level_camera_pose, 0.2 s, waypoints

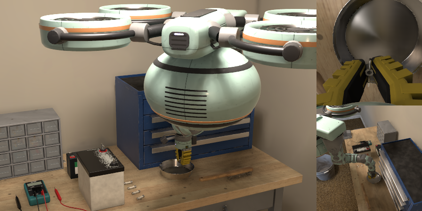R 105 778 1713, 1 100 0, -41 1 91, 5. Camera 1754, 0 30 95, 100 0 0
R526694678501600500459501591005

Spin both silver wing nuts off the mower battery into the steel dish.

R527695679501600500459501591000
